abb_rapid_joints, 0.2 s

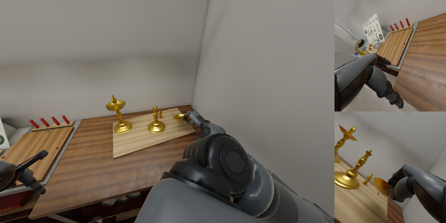R joints -63 10 44 131 82 -9 -33, 205 -627 129, 58 -39 -72, 59 -41 70, 0, tips 17 43 121, 25 59 125, 6 58 126, -14 43 56. L joints 83 40 -75 87 -124 71 -110, 606 -19 159, 0 0 -100, -100 0 0, 96, tips 17 13 122, 29 -106 123, 6 -107 125, -18 -107 121. Torso joints 711. Base. Head -65 38. Camera 88 -79 619, 33 -72 -61, -91 -42 0
T_ROB_R: MoveAbsJ [-62.8,10.4,43.7,131.5,82.2,-8.8,-32.6], vmax, fine, tool0;
T_ROB_R: g_MoveTo 0.0;
T_ROB_R: Set_thumb [16.6,42.9,121.5];
T_ROB_R: Set_index [24.6,59.2,125.3];
T_ROB_R: Set_middle [5.6,57.8,125.8];
T_ROB_R: Set_ring [-13.6,43.2,56.4];
T_ROB_L: MoveAbsJ [82.6,40.3,-75.0,87.2,-124.2,71.1,-110.0], vmax, fine, tool0;
T_ROB_L: g_MoveTo 96.0;
T_ROB_L: Set_thumb [16.9,12.6,122.0];
T_ROB_L: Set_index [29.1,-106.0,123.5];
T_ROB_L: Set_middle [5.6,-106.9,124.6];
T_ROB_L: Set_ring [-18.0,-107.0,121.0];
Set_torso [711.4];
Set_base [0.0,0.0,0.0];
Set_head [-65.0,37.7];

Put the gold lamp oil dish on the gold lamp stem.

T_ROB_R: MoveAbsJ [-52.9,4.7,57.1,129.2,110.3,-25.0,-59.6], vmax, fine, tool0;
T_ROB_R: Set_thumb [21.5,71.3,106.3];
T_ROB_R: Set_index [22.5,37.7,115.6];
T_ROB_R: Set_middle [5.6,37.7,113.7];
T_ROB_R: Set_ring [-13.5,43.3,56.4];
T_ROB_L: MoveAbsJ [82.4,40.3,-75.1,86.9,-124.2,70.8,-110.2], vmax, fine, tool0;
